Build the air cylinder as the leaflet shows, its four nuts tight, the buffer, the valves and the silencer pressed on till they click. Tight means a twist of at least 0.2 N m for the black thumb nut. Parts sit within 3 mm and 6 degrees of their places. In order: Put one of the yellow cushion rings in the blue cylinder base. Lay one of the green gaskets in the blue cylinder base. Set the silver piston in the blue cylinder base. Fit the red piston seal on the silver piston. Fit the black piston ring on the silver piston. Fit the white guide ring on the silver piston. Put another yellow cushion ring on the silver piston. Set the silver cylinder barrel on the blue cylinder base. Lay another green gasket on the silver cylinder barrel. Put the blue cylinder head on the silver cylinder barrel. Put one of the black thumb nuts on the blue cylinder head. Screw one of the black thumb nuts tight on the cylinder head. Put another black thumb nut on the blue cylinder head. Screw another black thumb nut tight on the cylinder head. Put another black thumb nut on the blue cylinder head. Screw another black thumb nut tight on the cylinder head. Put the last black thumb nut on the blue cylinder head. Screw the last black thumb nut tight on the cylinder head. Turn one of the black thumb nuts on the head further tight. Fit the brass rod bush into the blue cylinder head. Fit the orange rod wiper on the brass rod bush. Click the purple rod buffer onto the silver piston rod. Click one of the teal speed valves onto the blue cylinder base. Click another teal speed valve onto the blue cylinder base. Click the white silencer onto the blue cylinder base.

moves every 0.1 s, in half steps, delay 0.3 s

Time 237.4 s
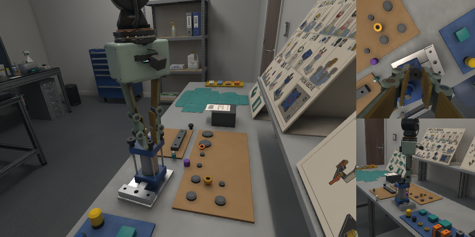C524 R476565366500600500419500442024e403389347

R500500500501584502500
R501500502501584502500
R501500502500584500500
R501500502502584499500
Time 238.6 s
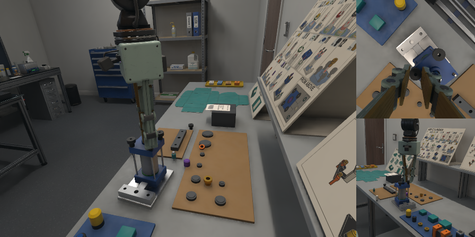C524 R476565366500600500473500596024e403389347

R501498502500586500500
R501498502500584500500
R501498502502584499500
R502498499502584499500
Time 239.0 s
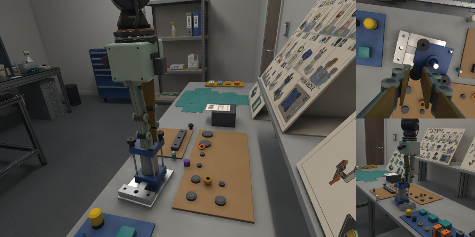C524 R476565366500600500534500594024e403389347

R502498499500584500500
R501498502500584500500
R501498502502584499500
R500498500502584499500
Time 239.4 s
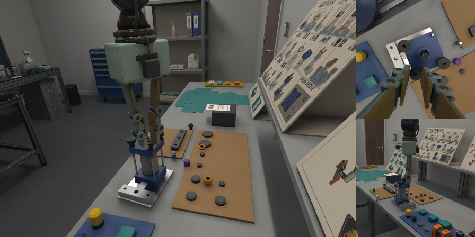C524 R476565366500600500578500563024e403389347

R502498499502584499500
R500498500500584500500
R500498500500584500500
R501498502500584500500
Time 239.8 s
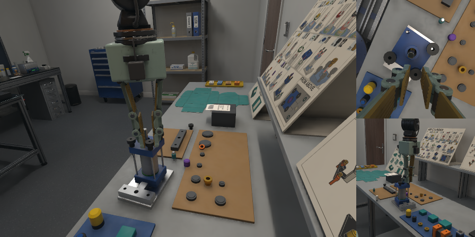C524 R476565366500600500600500499024e403389347

R500498500500584500500
R500498500500584500500
R500498500500582500500
R500498500500560500500
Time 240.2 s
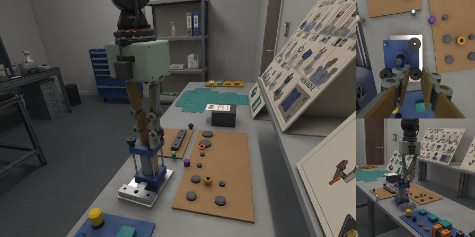C524 R476565366500600500581500442024e403389347

hold
R500498500500506500500
hold
hold
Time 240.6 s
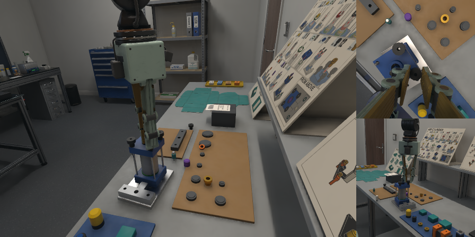C524 R476565366500600500544500410024e403389347

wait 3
R500496500
hold
hold
R500496500500500500515
R500496500500500500507
hold
hold
R500500500500490500500
R500502500500458500500
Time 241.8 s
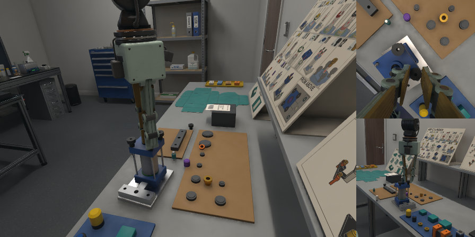C524 R476565366500600500543500410029e403389347

R500500500500430500500
R500500500500416500500
R500500500500416500500
R500500500500416500500
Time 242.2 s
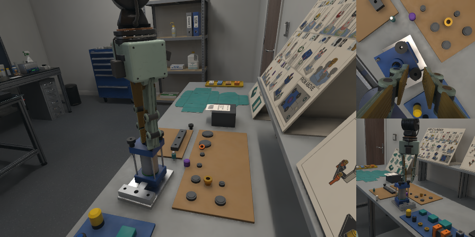C524 R476564366500600500554500416031e403389347

R500500500500416500500
R500500500500416500500
R500500500500416500500
R500500500500416500500
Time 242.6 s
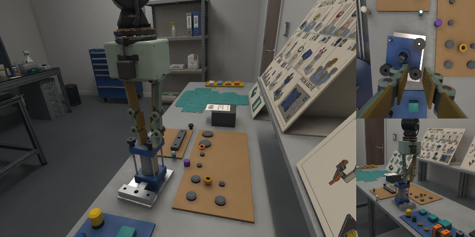C524 R476564366500600500595500469031e403389347

R500500500500416500500
R500500500500416500500
R500500500500416500500
R500500500500416500500
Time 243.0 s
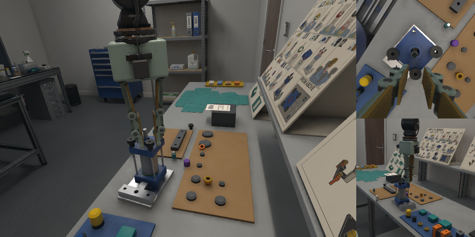C524 R476564366500600500597500522031e403389347

R500500500500416500500
R500500500500416500500
R500500500500416500500
R500500500500416500500
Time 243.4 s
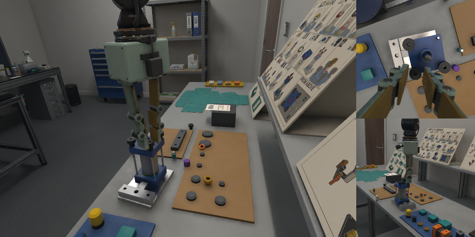C524 R476564366500600500561500579031e403389347

R500500500500416500500
R500500500500416500500
R500500500500416500500
R500500500500416500500
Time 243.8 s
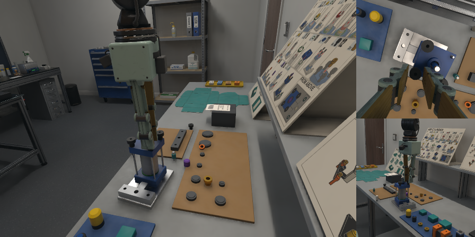C524 R476564366500600500504500600031e403389347

R500500500500416500500
R500500500500416500500
R500500500500416500500
R500500500500416500500
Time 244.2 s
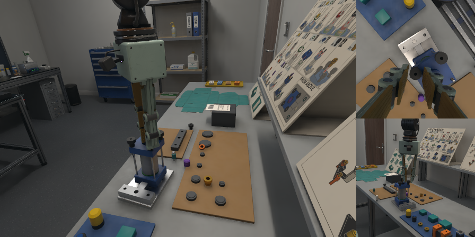C524 R476564366500600500445500584031e403389347

R500500500500416500500
R500500500500416500500
R500500500500416500500
R500500500500416500500
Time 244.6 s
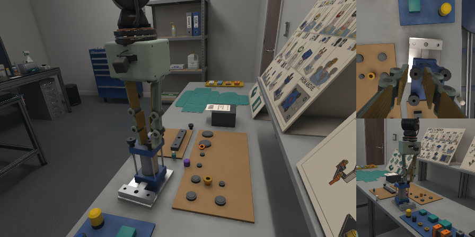C524 R476564366500600500410500544031e403389347

R500500500500418500500
R500500500500416500500
R500500500500416500500
R500500500502416499500
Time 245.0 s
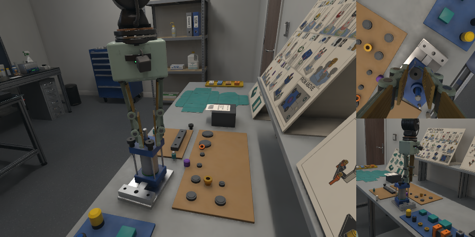C524 R476564366500600500403500477031e403389347

R500500500502416499500
R500500500500416500500
R500500500499416498500
R500500500500416500500
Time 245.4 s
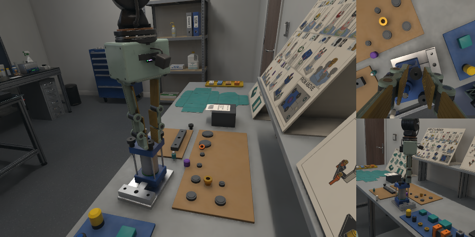C524 R476565366500600500434500425031e403389347

R499498498500418500500
R502500499500444500500
R500500500500476500500
hold
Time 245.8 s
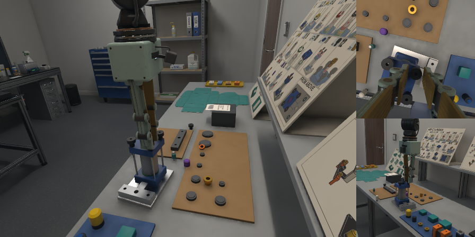C524 R476564366500600500489500401031e403389347

R500500500500502500484
hold
R500500500
hold
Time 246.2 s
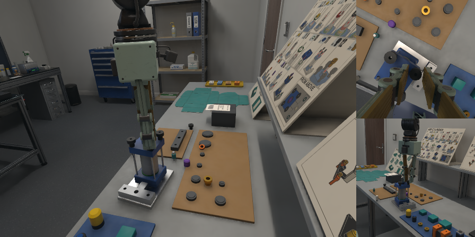C524 R476564366500600500507500400031e403389347

R500500500500502500500
R500500500500528500500
R500500500500560500500
R500500500500580500500
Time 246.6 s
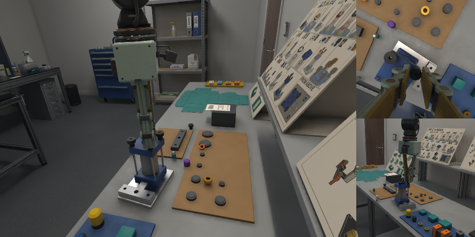C524 R476564366500600500507500400024e403389347

R500500500500584500500
R500500500500584500500
R500500500500584500500
R500500500500584500500
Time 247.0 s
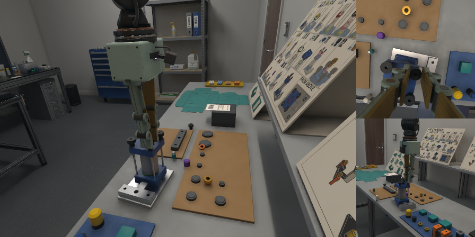C524 R476564366500600500464500407024e403389347

R501500502500584500500
R501500502500584500500
R501500502500584500500
R501500502500584500500
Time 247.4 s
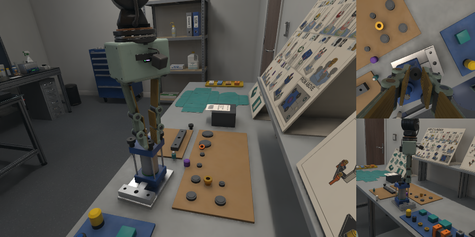C524 R476564366500600500417500445024e403389347

R501500502502584499500
R501500502502584499500
R501500502502584499500
R501500502500584500500
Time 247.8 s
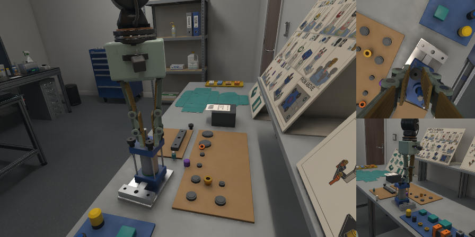C524 R476564366500600499400500495024e403389347

R501500502500584500500
R501500502503584501500
R501500502502584499500
R501500502502584499500
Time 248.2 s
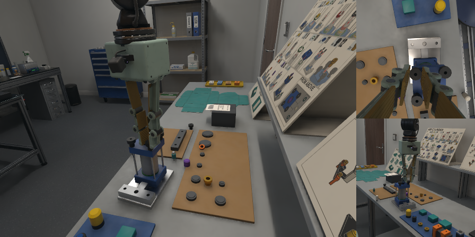C524 R476564366500600499416501554024e402389347

R501500502500584500500
R503500501500584500500
R501500502502584499500
R501500502502584499500
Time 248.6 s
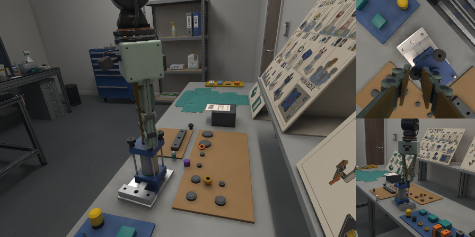C524 R476565366500600500469500595024e403389347

R501500502502584499500
R503500501501584502500
R502500499500584500500
R502500499500584500500
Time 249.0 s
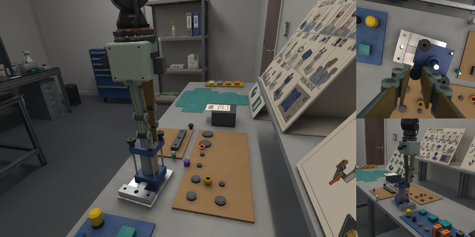C524 R476565366500600500530500595024e402389347

R501500502501584497500
R501500502502584499500
R500500500502584499500
R502500499500584500500
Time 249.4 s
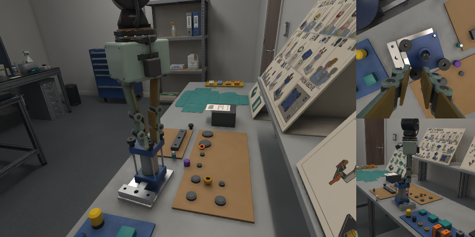C524 R476565366500600500579500561024e403389347

R500500500500584500500
R500500500500584500500
R500500500502584499500
R500500500502584499500
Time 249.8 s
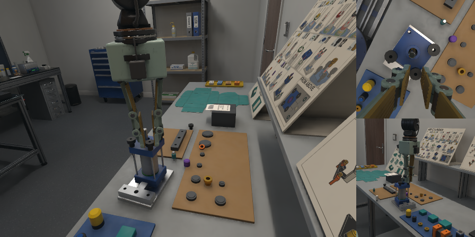C524 R476565366500600500600500504024e403389347

R500498500500584500500
R500498500500584500500
R500498500500584500500
R500498500500568500500
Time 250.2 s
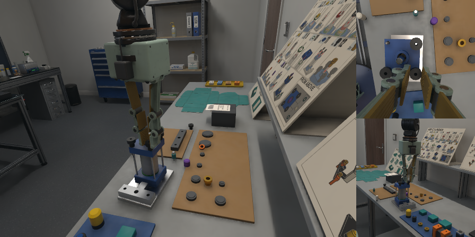C524 R476565366500600501584500446024e403389347

R500498500500536500500
hold
hold
R500498500500500500515
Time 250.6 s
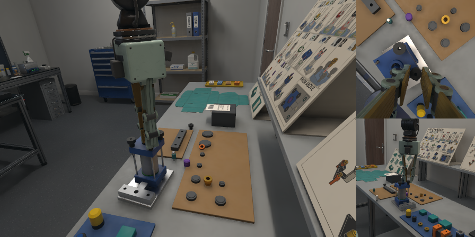C524 R476565366500600500548500412024e403389347

R500498500500500500507
hold
hold
R500502500500496500500
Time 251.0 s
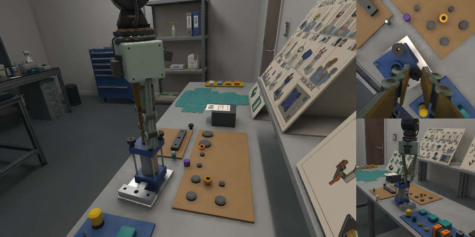C524 R476565366500600500544500410024e403389347

R500502500500470500500
R500500500500438500500
R500500500500420500500
R500500500500414500500
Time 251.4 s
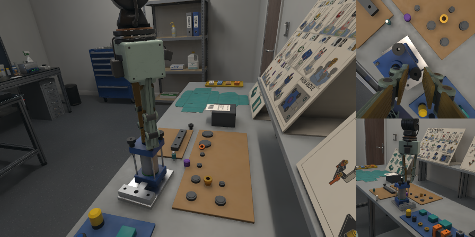C524 R476564366500600500546500411031e402389347

R500500500500414500500
R500500500500416500500
R500500500500416500500
R500500500500416500500
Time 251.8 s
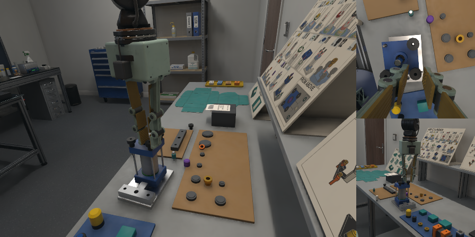C524 R476565366500600500587500451031e403389347

R500500500500416500500
R500500500500416500500
R500500500500416500500
R500500500500416500500
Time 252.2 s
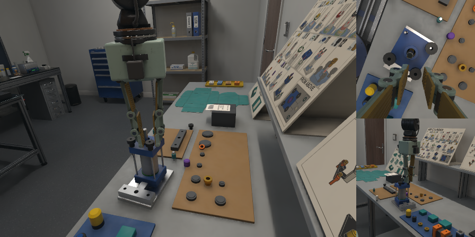C524 R476564366500600500600500503031e403389347

R500500500500416500500
R500500500500416500500
R500500500500416500500
R500500500499416498500
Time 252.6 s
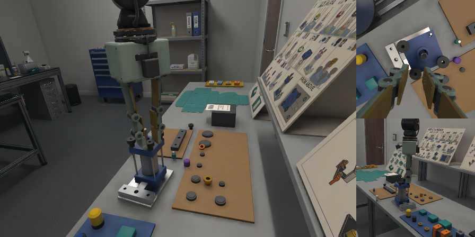C524 R476564366500600500575500566031e403389347

R500500500499416498500
R500498500500416500500
R500500500500418500500
R500502500500416500500
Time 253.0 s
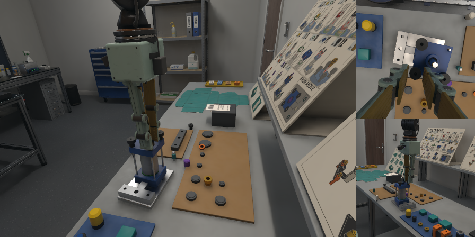C524 R476565366500600500523500597031e403389347

R500500500500416500500
R502500499500416500500
R500500500500416500500
R500500500500416500500
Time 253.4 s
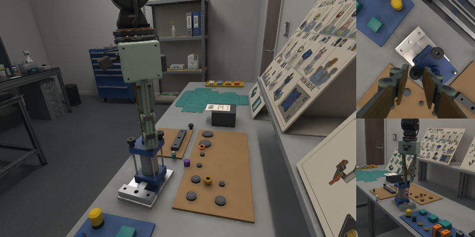C524 R476564366500600500463500593031e403389347

R500500500500416500500
R500500500499416498500
R500500500499416498500
R500500500500416500500
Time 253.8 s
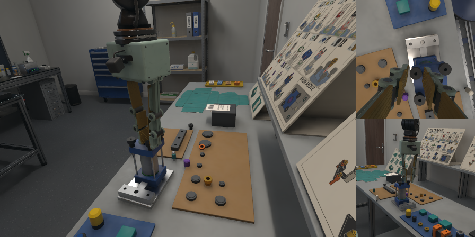C524 R476565366500600500421500561031e403389347

R500500500500416500500
R500500500500416500500
R498500501500416500500
R500500500500416500500
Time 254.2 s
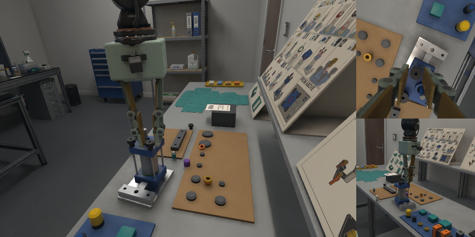C524 R476565366500600500400500497031e403389347

R500500500500416500500
R500500500500416500500
R500500500500416500500
R500500500499416498500
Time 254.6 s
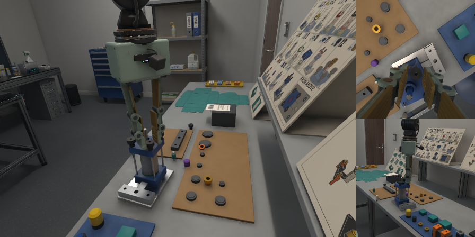C524 R476564366500600500420500440031e403389347

R500500500499416498500
R500500500500416500500
R500500500500434500500
R500500500500468500500
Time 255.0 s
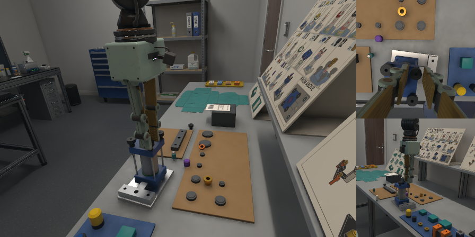C524 R476565366500600500470500405031e403389347

R500500500500492500500
hold
R500500500500502500484
hold
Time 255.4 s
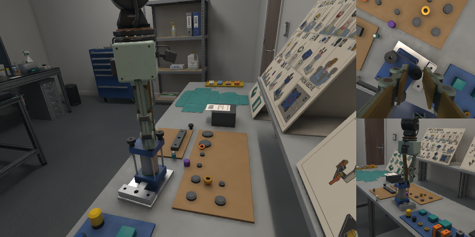C524 R476565366500600500507500400031e403389347

hold
hold
hold
hold
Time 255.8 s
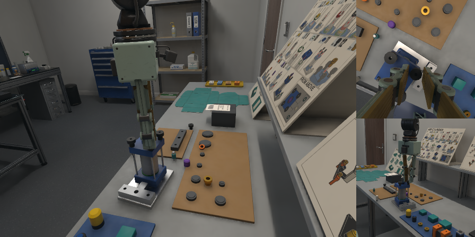C524 R476565366500600500507500400030e403389347

R500500500500518500500
R500500500500550500500
R500500500500576500500
R500500500500584500500
R500500500500584500500
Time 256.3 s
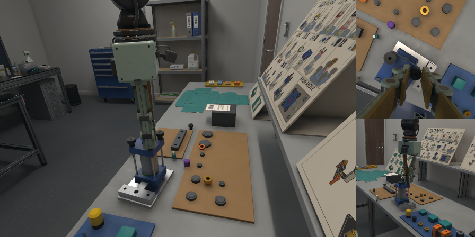C524 R476565366500600500502500400024e403389347

R500500500500584500500
R500500500500584500500
R501500502500584500500
R501498502500584500500
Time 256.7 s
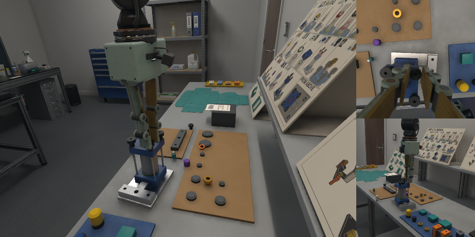C524 R476565366500600500447500415024e403389347

R501498502502584499500
R501498502502584499500
R501498502502584499500
R501498502500584500500
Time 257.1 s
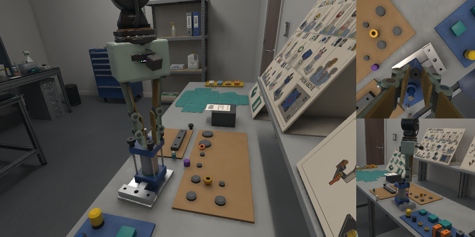C524 R476565366500600499408500461024e403389347

R501498502500584500500
R501498502502584499500
R501498502502584499500
R501498502502584499500
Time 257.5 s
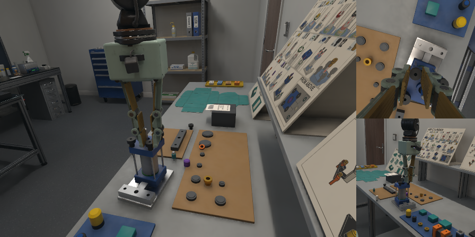C524 R476565366500600500402500521024e403389347

R501498502500584500500
R501498502500584500500
R503498501500584500500
R503498501502584499500
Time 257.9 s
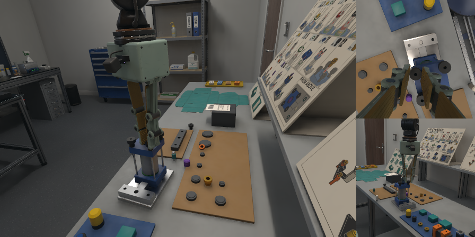C524 R476565366500600500427500568024e403389347

R503498501502584499500
R503498501502584499500
R503498501500584500500
R503498501500584500500
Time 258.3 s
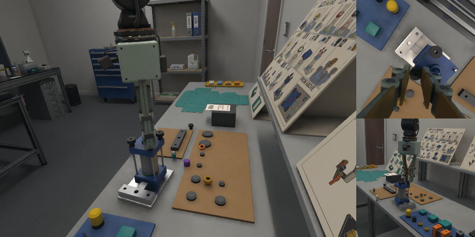C524 R475565366500600500487500599024e403389347

R503498501500584500500
R502498499500584500500
R502498499499584498500
R502498499499584498500
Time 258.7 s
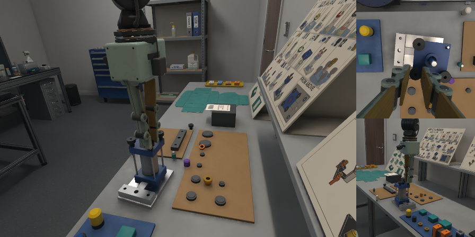C524 R476565366500600500546500589024e403389347

R502498499500584500500
R502498499502584499500
R502498499502586499500
R500498500499584498500
